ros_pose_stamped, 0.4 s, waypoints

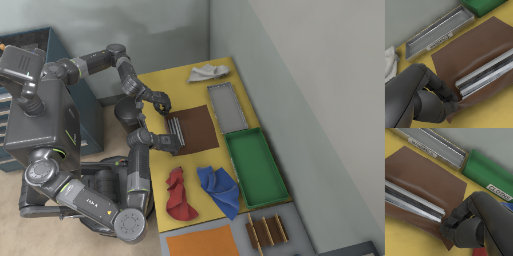R 456 -95 53, 0 16 -99, 100 -2 0, 0, tips 13 45 124, 21 47 124, 3 53 126, -13 47 122, -28 49 109. L 458 85 53, 0 -14 -99, -100 0 0, 0, tips 15 -40 124, 21 -51 126, 6 -49 126, -12 -47 122, -28 -49 109. Base. Camera 488 -621 1037, 7 51 -86, 97 -23 -6
right_pose: {position: {x: 0.4565, y: -0.0945, z: 0.0532}, orientation: {x: -0.713, y: -0.697, z: -0.057, w: 0.059}}
right_gripper: {position: 0.0000}
right_thumb: {thumb_x: 0.0127, thumb_y: 0.0449, thumb_z: 0.1238}
right_index: {index_x: 0.0210, index_y: 0.0472, index_z: 0.1245}
right_middle: {middle_x: 0.0035, middle_y: 0.0531, middle_z: 0.1258}
right_ring: {ring_x: -0.0127, ring_y: 0.0472, ring_z: 0.1218}
right_little: {little_x: -0.0280, little_y: 0.0489, little_z: 0.1090}
left_pose: {position: {x: 0.4576, y: 0.0848, z: 0.0525}, orientation: {x: 0.707, y: -0.704, z: 0.049, w: 0.048}}
left_gripper: {position: 0.0000}
left_thumb: {thumb_x: 0.0151, thumb_y: -0.0404, thumb_z: 0.1243}
left_index: {index_x: 0.0212, index_y: -0.0511, index_z: 0.1259}
left_middle: {middle_x: 0.0057, middle_y: -0.0493, middle_z: 0.1256}
left_ring: {ring_x: -0.0123, ring_y: -0.0474, ring_z: 0.1218}
left_little: {little_x: -0.0277, little_y: -0.0489, little_z: 0.1094}
base: {forward: 0.0000, left: 0.0000, turn_left: 0.000}

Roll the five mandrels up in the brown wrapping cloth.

right_pose: {position: {x: 0.4673, y: -0.0950, z: 0.0554}, orientation: {x: -0.713, y: -0.697, z: -0.057, w: 0.059}}
right_thumb: {thumb_x: 0.0162, thumb_y: 0.0594, thumb_z: 0.1179}
right_index: {index_x: 0.0198, index_y: 0.0393, index_z: 0.1209}
right_middle: {middle_x: 0.0045, middle_y: 0.0458, middle_z: 0.1228}
right_ring: {ring_x: -0.0127, ring_y: 0.0478, ring_z: 0.1218}
right_little: {little_x: -0.0278, little_y: 0.0495, little_z: 0.1090}
left_pose: {position: {x: 0.4677, y: 0.0851, z: 0.0553}, orientation: {x: 0.707, y: -0.704, z: 0.049, w: 0.049}}
left_gripper: {position: 0.0006}
left_thumb: {thumb_x: 0.0194, thumb_y: -0.0738, thumb_z: 0.1068}
left_index: {index_x: 0.0189, index_y: -0.0294, index_z: 0.1157}
left_middle: {middle_x: 0.0050, middle_y: -0.0399, middle_z: 0.1204}
left_ring: {ring_x: -0.0123, ring_y: -0.0481, ring_z: 0.1218}
left_little: {little_x: -0.0278, little_y: -0.0492, little_z: 0.1094}
base: {forward: -0.0001, left: 0.0000, turn_left: 0.000}
